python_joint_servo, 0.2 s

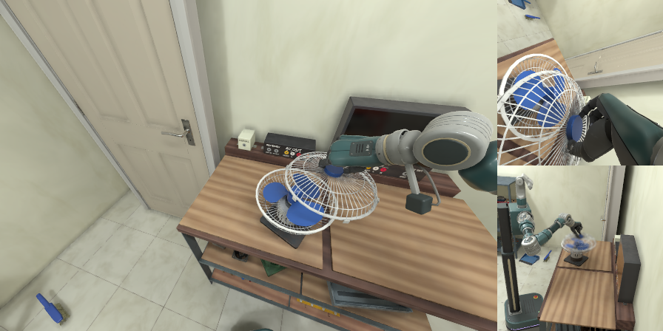R joints 116 97 -95 131 94 -60 -38, 433 -299 281, 49 -25 -84, 46 89 0, 29, tips 15 17 124, 15 77 125, 6 45 63, -10 43 56, -22 42 51. Torso joints 715. Base. Camera 134 -17 594, 74 -10 -67, -14 -99 0
arm.servo_j([2.017, 1.693, -1.659, 2.278, 1.636, -1.043, -0.662])
arm.gripper.move(0.029)
arm.move_thumb(0.015, 0.017, 0.124)
arm.move_index(0.015, 0.077, 0.125)
arm.move_middle(0.006, 0.045, 0.063)
arm.move_ring(-0.010, 0.043, 0.056)
arm.move_little(-0.022, 0.042, 0.051)
torso.move(0.715)
base.move(0.000, 0.000, 0.000)

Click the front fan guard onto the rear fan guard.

arm.servo_j([1.974, 1.631, -1.677, 2.312, 1.633, -0.973, -0.668])
arm.gripper.move(0.013)
arm.move_thumb(0.016, 0.029, 0.122)
arm.move_index(0.016, 0.065, 0.123)
